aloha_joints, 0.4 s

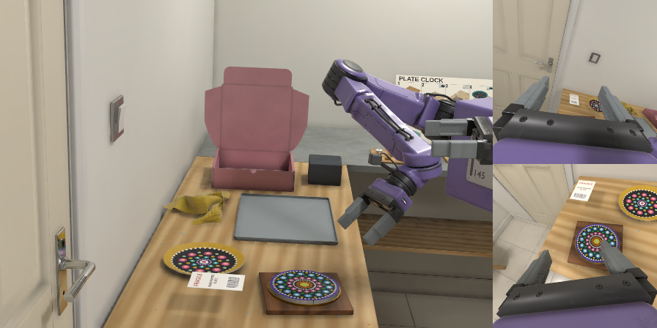R joints 115 28 64 127 23 97 84, 488 -68 177, 74 -10 -67, -13 -99 0, 94. L joints 142 78 57 130 60 20 46, 528 160 440, 78 -62 -7, -61 -78 12, 94. Torso joints 726. Camera 1474 1046 742, -51 -81 -28, -85 52 4
[2.482, 1.365, 1.003, 2.271, 1.041, 0.345, 0.807, 1.00, 2.013, 0.489, 1.123, 2.225, 0.408, 1.702, 1.470, 1.00, 0.726]

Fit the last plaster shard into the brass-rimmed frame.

[2.483, 1.366, 1.002, 2.271, 1.043, 0.345, 0.805, 1.00, 2.021, 0.477, 1.118, 2.227, 0.399, 1.714, 1.475, 1.00, 0.726]
